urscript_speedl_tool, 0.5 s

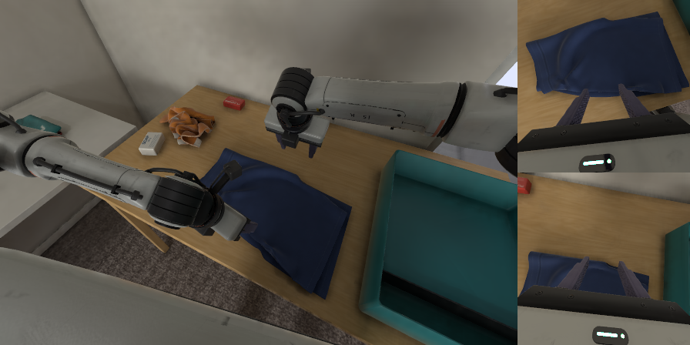R 110 421 419, 20 89 40, 90 -1 -44, 70. L -48 489 240, 26 90 34, 81 0 -59, 71. Base. Head 14 52. Camera 1331, 0 78 62, 100 0 0

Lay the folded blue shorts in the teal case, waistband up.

speedl(in_tool([-0.049, -0.051, 0.156, -0.04, 0.04, 0.08]), a=5) # right
rq_move(116) # right
speedl(in_tool([-0.031, 0.014, 0.069, -0.05, 0.14, 0.10]), a=5) # left
rq_move(113) # left
set_base([0.000, 0.000, 0.000])
set_head([0.00, 0.00])
